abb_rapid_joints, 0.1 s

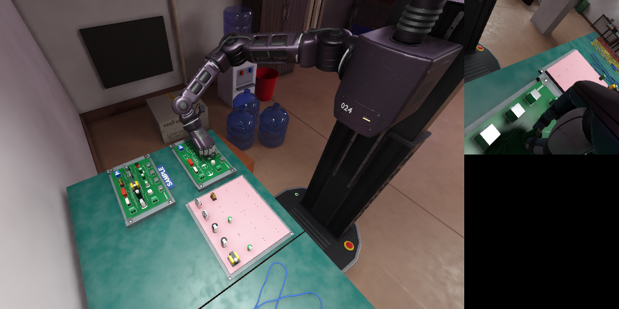R joints 77 61 -108 74 133 -67 -109, 427 -308 24, -1 0 -100, -21 98 0, 2, tips 13 29 105, 14 50 105, 6 37 53, -9 35 48, -18 35 44. Torso joints 632. Base. Camera 682 225 640, -39 -57 -73, -83 56 1
MoveAbsJ [77.0,61.4,-108.3,73.8,133.4,-66.7,-108.6], vmax, fine, tool0;
g_MoveTo 1.6;
Set_thumb [13.0,29.3,104.7];
Set_index [13.7,49.6,105.3];
Set_middle [5.6,37.4,53.1];
Set_ring [-8.7,35.0,47.6];
Set_little [-18.1,34.7,43.6];
Set_torso [631.9];
Set_base [0.0,0.0,0.0];

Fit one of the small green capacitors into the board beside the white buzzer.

MoveAbsJ [77.0,61.6,-108.3,74.0,133.3,-66.7,-108.5], vmax, fine, tool0;
g_MoveTo 0.7;
Set_thumb [13.5,28.3,104.7];
Set_index [13.6,50.2,105.3];
Set_middle [5.6,36.9,53.4];
Set_ring [-8.4,34.6,48.1];
Set_little [-17.8,34.7,43.5];
Set_base [-0.1,0.1,0.0];
